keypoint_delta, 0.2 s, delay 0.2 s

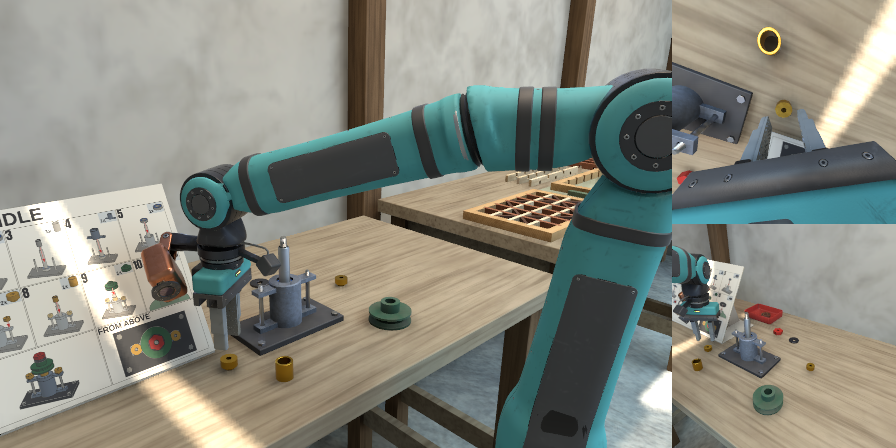R -171 429 767, 0 100 -1, -23 0 -97, 37. Base. Camera 489, 0 31 95, 100 0 0

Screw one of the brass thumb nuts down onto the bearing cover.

R499523501 B500500500
